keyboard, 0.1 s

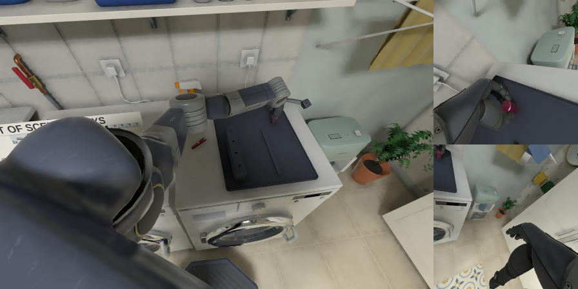R 461 419 -49, 0 100 0, 63 0 78, 96, tips 15 -12 123, 21 106 124, 4 106 125, -13 107 122, -28 104 102. L 254 579 605, 0 100 0, -43 0 -90, 20, tips 15 -30 124, 24 -65 125, 5 -65 125, -10 -40 60, -21 -39 54. Base. Head 39 52. Camera 623, 0 79 62, 100 0 0

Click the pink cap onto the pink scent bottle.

L> d1 r12 s2 x15
